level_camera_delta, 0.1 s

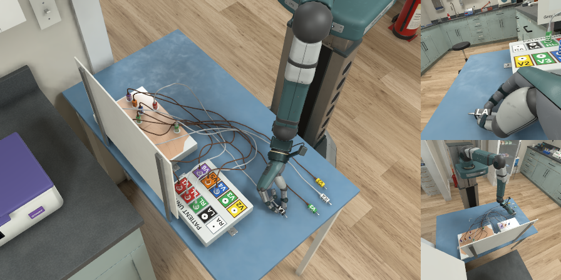R 216 1187 549, 39 62 -68, -89 6 -45, 2, tips 15 34 123, 16 59 124, 7 44 67. Base. Camera 1199, 1 83 55, 100 -1 0

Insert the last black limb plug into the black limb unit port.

R499483501501498503498t501506499i500496499m500500498 B500500500
